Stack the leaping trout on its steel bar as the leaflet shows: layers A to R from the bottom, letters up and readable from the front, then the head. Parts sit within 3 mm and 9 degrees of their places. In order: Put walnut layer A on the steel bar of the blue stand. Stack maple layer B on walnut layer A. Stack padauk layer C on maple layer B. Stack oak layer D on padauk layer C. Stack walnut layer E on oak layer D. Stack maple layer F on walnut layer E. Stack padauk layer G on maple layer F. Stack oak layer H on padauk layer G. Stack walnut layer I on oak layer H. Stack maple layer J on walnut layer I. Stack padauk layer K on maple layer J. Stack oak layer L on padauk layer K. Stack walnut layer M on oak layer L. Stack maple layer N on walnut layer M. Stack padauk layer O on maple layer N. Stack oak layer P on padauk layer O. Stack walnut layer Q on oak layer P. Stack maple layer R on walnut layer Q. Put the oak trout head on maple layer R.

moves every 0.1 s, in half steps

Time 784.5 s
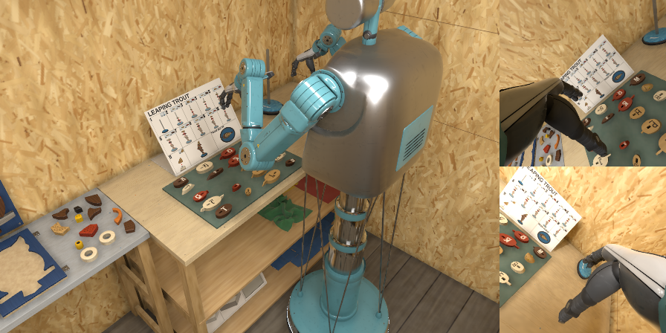C537 R546691651500600500428500570096t515488623i521606624m504606625e610697622 L478689585500600500572500430096t515512623i521394624m504394625e495694519

hold
R508508498498498501500
R519522492496496501500
R537546484492490500500
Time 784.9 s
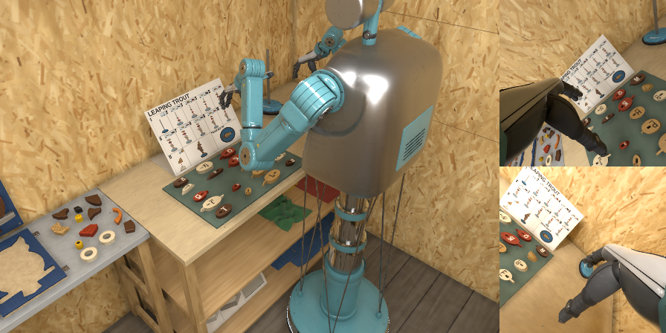C537 R548694650499600498427501568096t515488623i521606624m504606625e612698621 L477689585500600500572500431096t515512623i521394624m504394625e495694519

R558572478487484500500
R573590471483480499500
R578598468481478500500
R581596463483480499500
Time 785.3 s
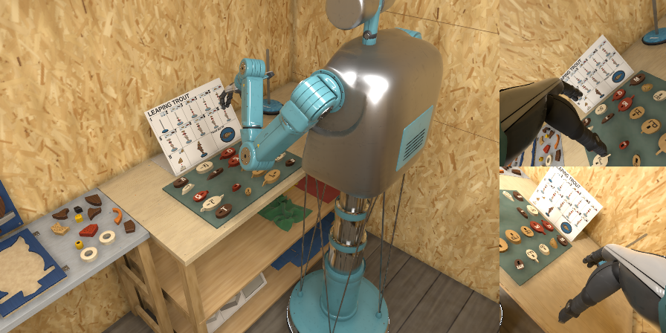C537 R562711644501599487418508557096t515488623i521606624m504606625e633702608 L478689585500600501572500430096t515512623i521394624m504394625e495694519

R582592460487484498500
R585586451491488497500e589488408
R587580444494492495500
R588574439499494496500
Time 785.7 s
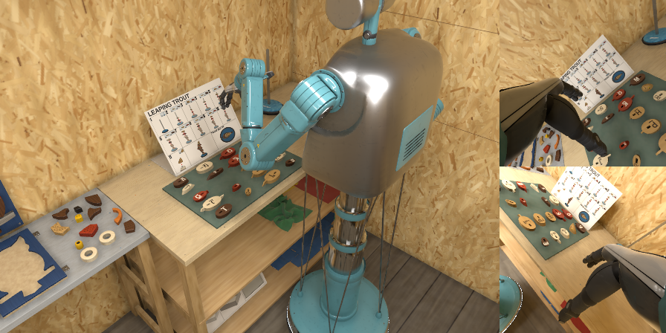C537 R582731631504598480413514548096t515488623i521606624m504606625e652700589 L478689585500600501572500430096t515512623i521394624m504394625e495694518

R589572437499494496500
R589574437498494494500
R586578438498494494500
R574586442498494494500e531460432
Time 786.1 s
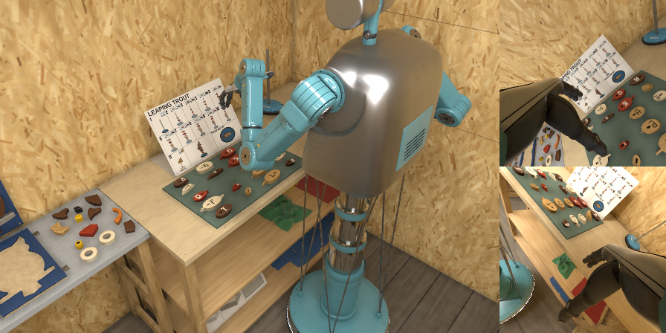C537 R601748618508598480412517544096t515488623i521606624m504606625e667689570 L478689585500600501572500430096t515512623i521394624m504394625e495694518

R560596444498494492500e511476448
R545608448498494492500e496492468
R533616452498494492500e486506483
R523620459498496492500e476520497
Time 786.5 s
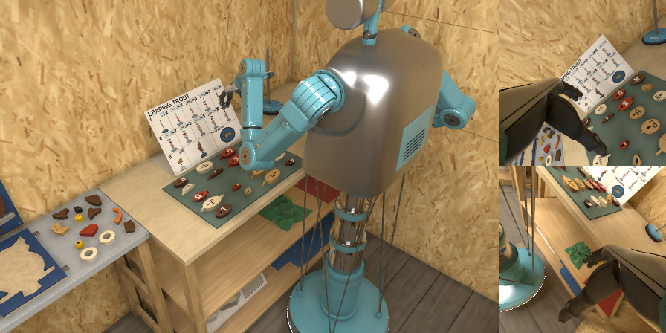C537 R610771607514596478411522540096t515488623i521606624m504606625e667687562 L478689585500600501572500430096t515512623i521394624m504394625e495694519

R513624469498496494500e467532508
R506624479e460538519
R502622485
R501600489501500497500
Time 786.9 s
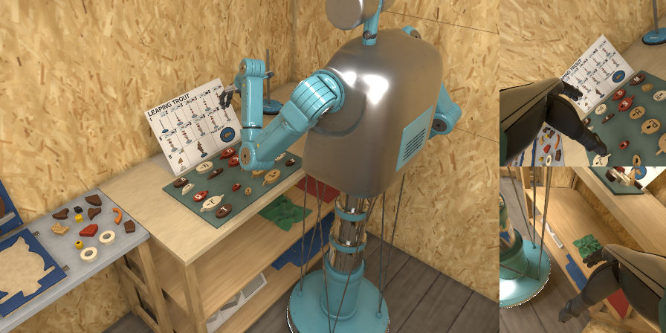C537 R611795603516596478411524538096t515488623i521606624m504606625e659695566 L478689585500600500572500430096t515512623i521394624m504394625e495694519

R500568494
R501536496
R501514497
hold
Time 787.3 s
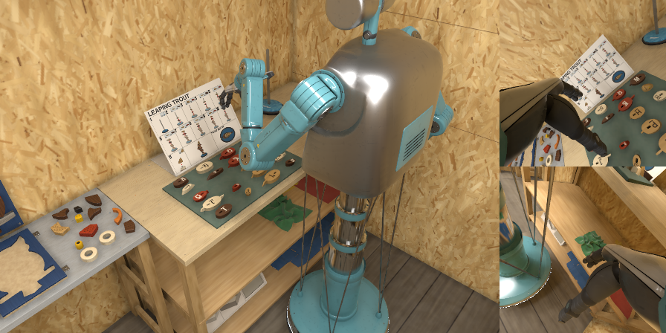C537 R611804602517596478411525538096t515488623i521606624m504606625e655698570 L478689585500600500572500430096t515512623i521394624m504394625e495694519

hold
R500500500 L500502500
R500510500e507506510 L500510500e503512503
R500524500e516518524 L500524500e503528503
R501540502e518530530 L500540500e496538499
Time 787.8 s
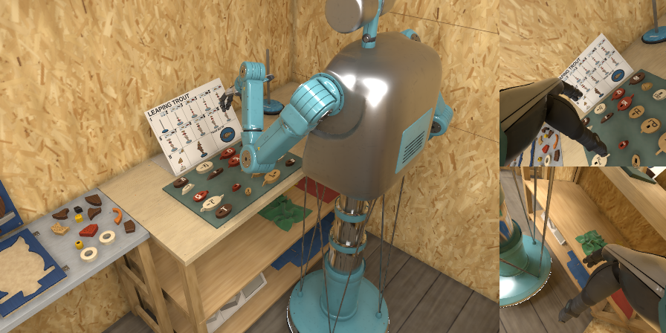C537 R611808602518596478411525538096t515488623i521606624m504606625e656700572 L478693585500600501572500430096t515512623i521394624m504394625e496697519

R500550500e513538534 L498552501e486542490
R499552498e508540533 L498554501e481540487
R499548498e506538527 L500548500e482538489
R500542500e506536519 L500540500e482534495
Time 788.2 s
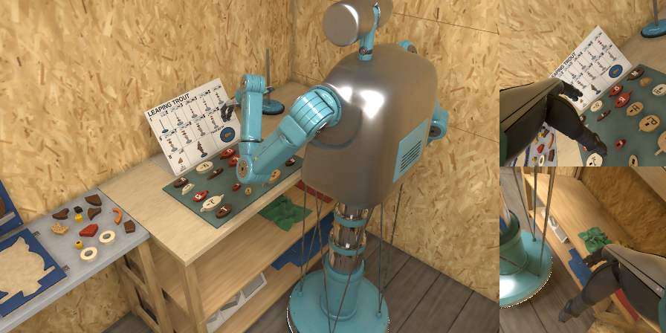C537 R611819602518596478411525538096t515488623i521606624m504606625e658708579 L477704585500600500572500431096t515512623i521394624m504394625e492706516

R501540502e508536519 L500540500e482534495
R500540500e506536521 L500542500e480534496
R500542500e505536524 L500542500e480534496
R500536500e508534520 L500534500e479532500
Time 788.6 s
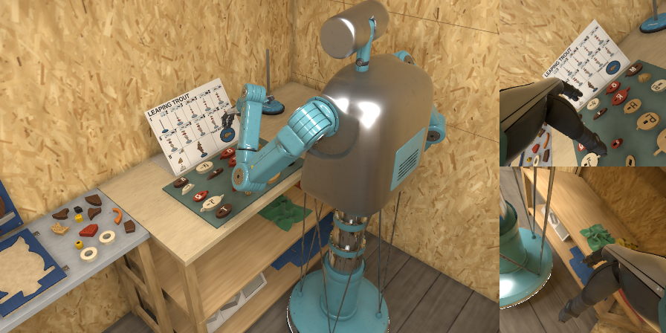C537 R611828602518596478411525538096t515488623i521606624m504606625e659716583 L477713585500600500572500430096t515512623i521394624m504394625e488713515

R501522502e514524517 L500522500e481526506
R500508500e510510514 L502508499e489510505
hold
hold
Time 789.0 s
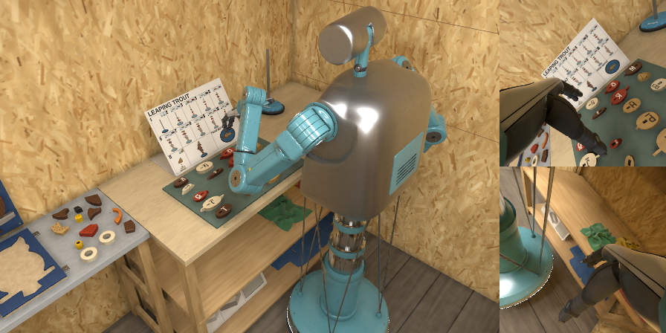C537 R611829602517596478411525538096t515488623i521606624m504606625e661719586 L478714585500600501572501430096t515512623i521394624m504394625e486716516

hold
hold
L491498486t500496501i500504501m500504500
L480494469m500505500e482492468
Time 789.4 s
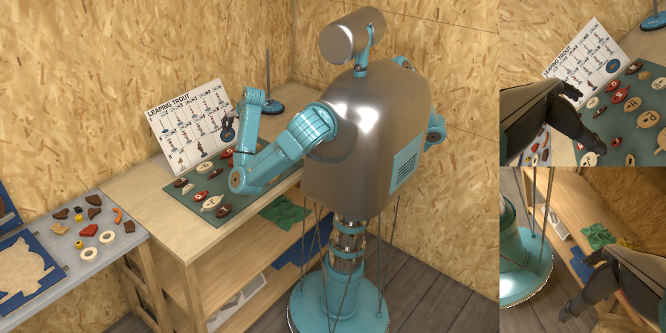C537 R611830602517596478411525538096t515488623i521606624m504606625e661719586 L477714583500600500572500430096t515510624i521397625m504396625e485716515

L463488442500498500500t500496501i500505501m500505500e467486441
L448482420500496500500t500496501m500501500e451470410
L439478404500496500500t500491502i500505501m500501500e439448378
L437476398500496500500t500498500i500501500e442422353
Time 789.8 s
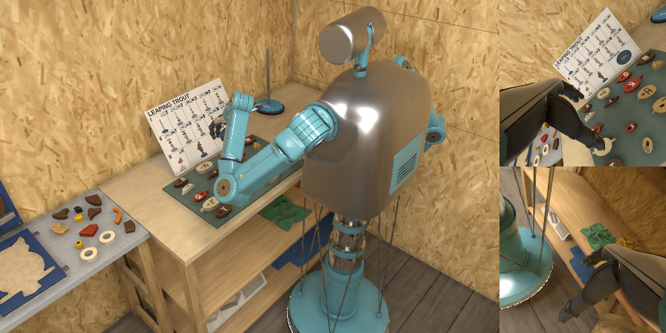C537 R611830602517596478411525538096t515488623i521606624m504606625e661719586 L465710566499600501573501432087t515503625i521402626m504399625e476709497

L437476396t500496501i500502501m500503501e457402340
L437476396499496498500t500493501i500505501m500504500e486404347
L436478394499496498500t500503499i500499499m500501500e516422363
L435476397500496500500e534438385
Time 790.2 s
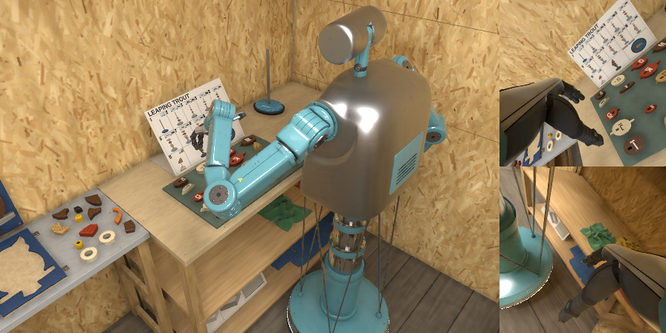C537 R611829602517596478411525538096t515488623i521606624m504606625e661719586 L451705543500600501575500434083t515501625i521404626m504402625e472691464

L435476399500496500500e544468411
L435476399498496501500e546504444
L438478400498496501500
L444480406498496501500
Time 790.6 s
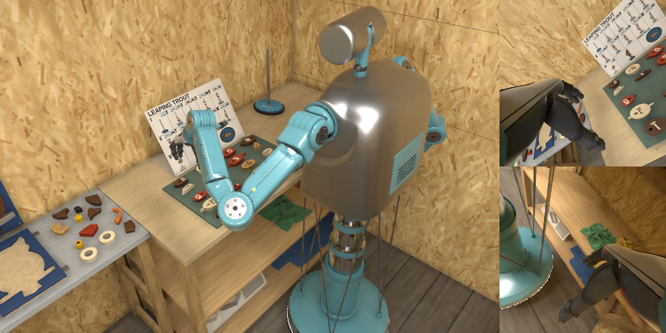C537 R611830602517596478411525538096t515488623i521606624m504606625e661719586 L440700525500600501576501435089t515506624i521401625m504401625e481689451

L457486429
L472492456
L487496479
hold
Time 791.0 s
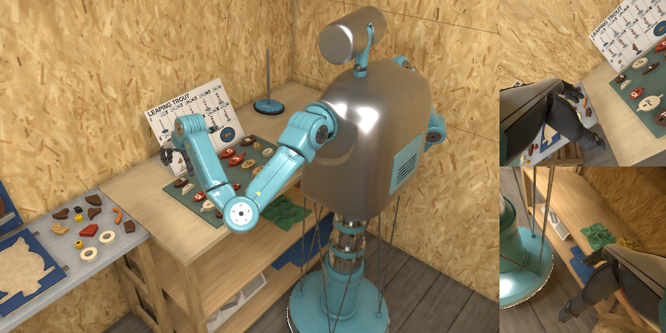C537 R611830602517596478411525538096t515488623i521606624m504606625e661719586 L433698514500600501577500436090t515506624i521401625m504401625e484692450

L499500498500498500500
hold
hold
B501499496
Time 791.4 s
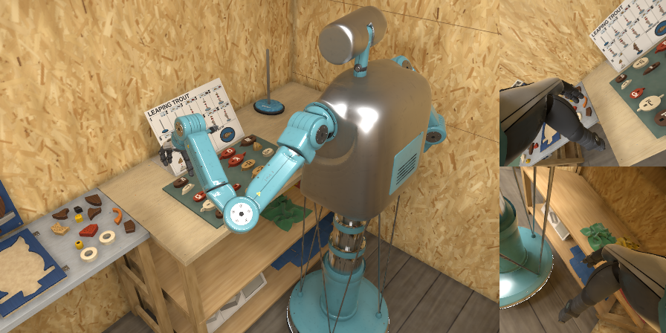C537 R611830602517596478411525538096t515488623i521606624m504606625e661719586 L433698514500600501577500437090t515506624i521401625m504401625e484692450

B502498490
B504497483
B506496477
B508495470
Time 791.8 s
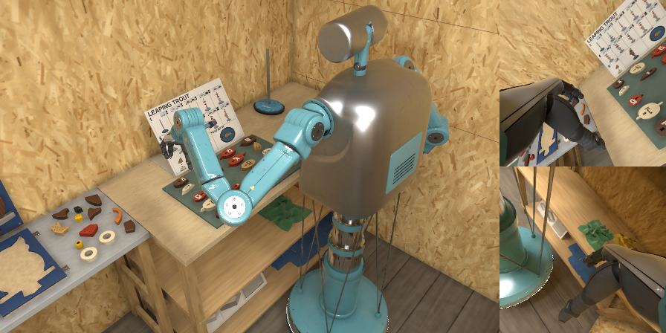C537 R614829603516596478413525543096t515488623i521606624m504606625e663719584 L432698523500600501574500433090t515506624i521401625m504401625e479692456

B509494463
B511492457
L501500502 B512491452
B513490446
